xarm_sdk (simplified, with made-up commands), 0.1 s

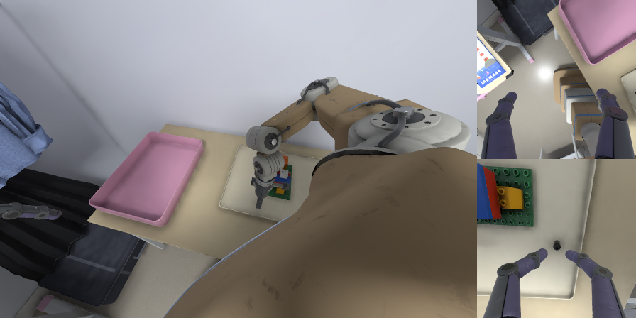R 207 -308 800, 0 0 -100, -53 85 -1, 28, tips 0 -23 146, 0 22 146. L 400 194 1090, 0 0 -100, 0 -100 0, 126, tips 0 75 146, 0 -74 147. Base. Head -45 51. Camera 73 -55 1390, 44 -44 -78, -71 -71 0
right.set_servo_cartesian([207.1, -307.9, 799.7, -179.7, 0.0, -148.1])
right.set_gripper_position(191)
right.move_thumb(0.0, -22.6, 146.0)
right.move_index(0.0, 22.3, 146.2)
left.set_servo_cartesian([399.6, 194.5, 1089.8, -179.9, 0.1, 0.0])
left.set_gripper_position(850)
left.move_thumb(0.0, 74.6, 146.0)
left.move_index(0.0, -74.0, 146.6)
base.move(0.0, 0.0, 0.0)
head.move(-44.9, 51.0)

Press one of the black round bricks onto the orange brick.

right.set_servo_cartesian([207.4, -307.7, 796.1, -179.8, 0.0, -148.1])
right.set_gripper_position(192)
right.move_thumb(0.0, -22.6, 145.9)
right.move_index(0.0, 22.7, 146.3)
left.set_servo_cartesian([399.8, 194.6, 1089.6, -180.0, 0.1, 0.0])
